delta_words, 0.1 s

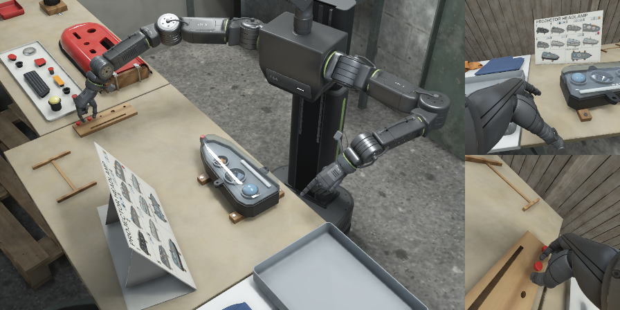R -572 1284 1650, 1 100 -1, -82 0 -58, 16, tips 13 19 105, 13 60 105, 5 36 62, -8 34 55, -18 33 50. L 208 1192 1183, -42 84 35, 64 0 77, 60, tips 13 11 103, 13 -87 104, 5 -37 62, -8 -33 56, -18 -32 50. Base. Camera 1311, -2 67 74, 100 3 0

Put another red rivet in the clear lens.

R right 0 close 7t500505500i500495500m500500500r500500500l500500500 L right 0t500500500i500499500m500500500r500500501l500500500 B500500500
